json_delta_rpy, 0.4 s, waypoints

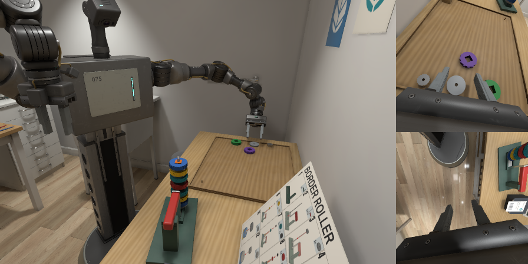R 360 -260 1153, 0 0 -100, 74 67 0, 45. L 418 614 885, 39 -62 -68, -84 -54 0, 59. Camera 992 -359 1377, -66 63 -40, 69 73 1

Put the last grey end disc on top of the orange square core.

{"right": {"position": {"x": -0.1, "y": -0.5, "z": -0.2}}, "left": {"position": {"x": -1.7, "y": 14.0, "z": -22.7}, "rotation": {"roll": 0.3, "pitch": 0.1, "yaw": 0.0}}}
